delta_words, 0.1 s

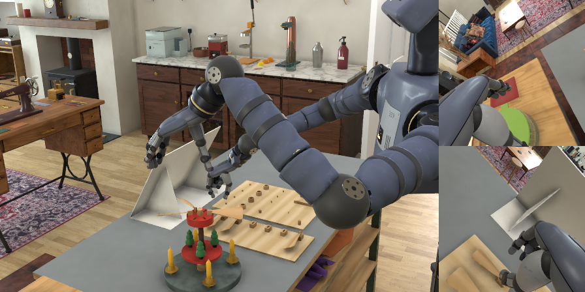R -26 802 1673, -1 100 0, -96 -1 29, 16, tips 15 25 124, 15 69 126, 6 43 74, -9 40 66, -21 39 60. L -89 409 1011, 0 100 0, 94 0 -35, 96, tips 15 12 123, 21 -106 124, 4 -106 125, -13 -107 122, -28 -104 102. Base. Camera 930, -1 35 94, 100 3 0

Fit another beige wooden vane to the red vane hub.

R right 7 down 28 away 29 cw 11 close 1t500500501i500500500m500500500r500500500l500500500 L right 0 B500500500
